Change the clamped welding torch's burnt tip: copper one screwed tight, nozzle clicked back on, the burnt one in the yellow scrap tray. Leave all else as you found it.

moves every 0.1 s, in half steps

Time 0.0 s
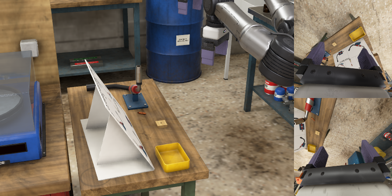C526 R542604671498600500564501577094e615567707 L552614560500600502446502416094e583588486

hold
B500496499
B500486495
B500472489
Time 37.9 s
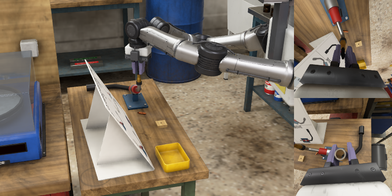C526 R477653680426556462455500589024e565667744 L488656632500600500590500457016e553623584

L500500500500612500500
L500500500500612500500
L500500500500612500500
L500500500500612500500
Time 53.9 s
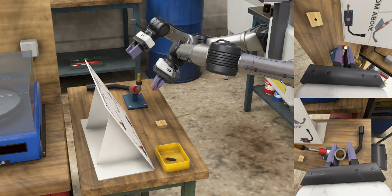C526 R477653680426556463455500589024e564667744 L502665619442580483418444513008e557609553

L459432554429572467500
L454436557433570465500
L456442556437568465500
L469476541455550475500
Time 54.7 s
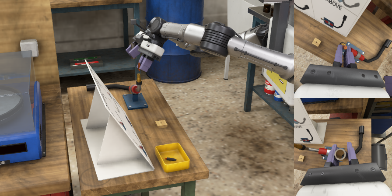C526 R477653680426556462455500589024e564667744 L491653634453582467441500581008e557605582

hold
hold
hold
L497508499
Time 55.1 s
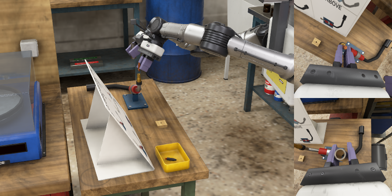C526 R477653680426556462455500589024e565667744 L491654634453582467441499581008e557606582

L496516500
L496516502
L498512501498500501500
L500510500
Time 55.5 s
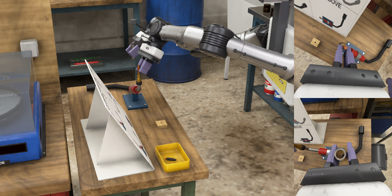C526 R477653680426556463455500589024e565667744 L490657634453582466441500581008e556607582

L500510500
L498506501502502499500
hold
hold
L501504502502502499513
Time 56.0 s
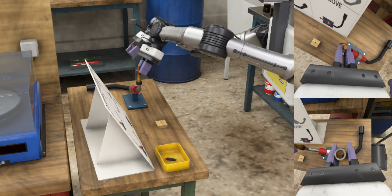C526 R477653680426556462455500589024e565667744 L490657634453581466441500581008e556608582

hold
hold
hold
hold
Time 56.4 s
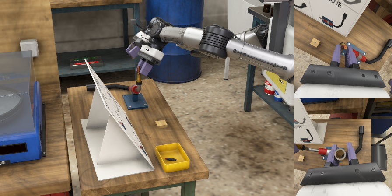C526 R477653680426556463455500589024e565668744 L490658634453582467442500581021e556608582

hold
L496500497504500494500
L496498497512500483500
L496496495520494473500
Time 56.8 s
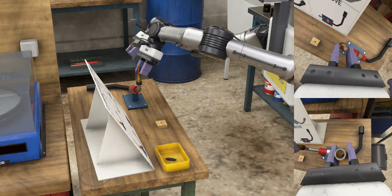C526 R477653680426556463455500589024e564667744 L490658634458586470442500581021e556609581

L494496496526486466500
L493496494529476464500
L494494496532466465500
L496492495534456469500
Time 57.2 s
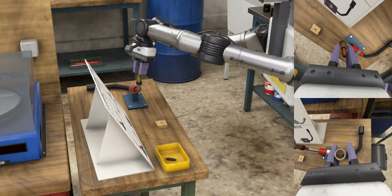C526 R477653680426556463455500589024e564667744 L489657633486598485429500570021e554615583

L496494495531444477500
L496498497523428487500
L499498498511408495500
L500500500504394498500
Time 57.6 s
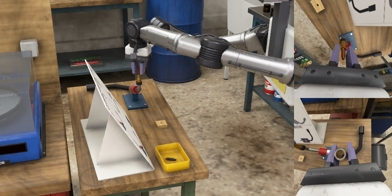C526 R477653680426556462455500589024e564667744 L488656632500600500403500524021e554618584

L500500500500390500500
L500500500498390501500
L500498500498392501500
L500500500500392500500
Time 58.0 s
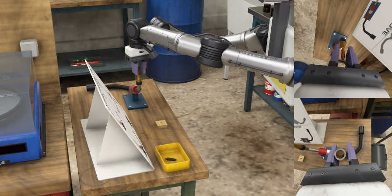C526 R477653680426556462455500589024e564667744 L488656632500600500416500446021e554617584

L500500500500390500500
L500500500500390500500
L498500501500390500500
L500500500500390500500
